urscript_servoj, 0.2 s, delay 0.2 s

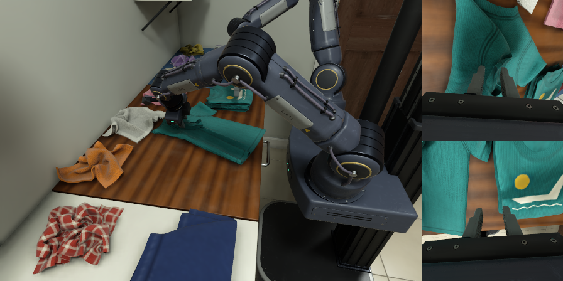R joints 20 16 38 113 -33 65 34, 385 -184 902, 0 0 -100, 1 -100 0, 34. L joints -10 52 9 74 3 52 13, 563 -27 844, 0 -50 -86, 0 -86 50, 26. Torso joints 413. Base. Camera 286 719 1349, 18 -78 -61, -98 -21 -3
servoj([0.3503, 0.2845, 0.6719, 1.9653, -0.5705, 1.1324, 0.5994]) # right
rq_move(176) # right
servoj([-0.1710, 0.9048, 0.1568, 1.2898, 0.0593, 0.9060, 0.2333]) # left
rq_move(194) # left
set_torso([0.413])
set_base([0.000, 0.000, 0.0000])

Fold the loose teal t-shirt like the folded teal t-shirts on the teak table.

servoj([-0.1794, 0.9301, 0.1554, 1.2891, 0.0585, 0.8788, 0.2362]) # left
set_base([0.000, 0.000, 0.0004])
